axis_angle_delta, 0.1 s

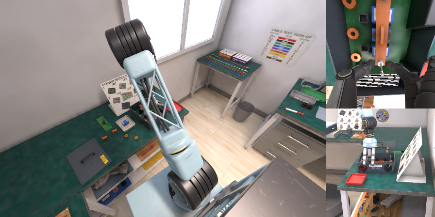R 647 -149 62, 2 -8 -100, 22 -97 8, 30, tips 0 -28 175, 30 125 157, 0 26 178, -30 123 158. Camera 7 159 862, 57 -38 -73, -55 -84 0

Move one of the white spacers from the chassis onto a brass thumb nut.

gripper: 2.6; thumb: 0.0 0.4 0.2; index: 0.0 0.0 0.0; middle: 0.0 -0.3 0.1; ring: 0.0 0.2 -0.2
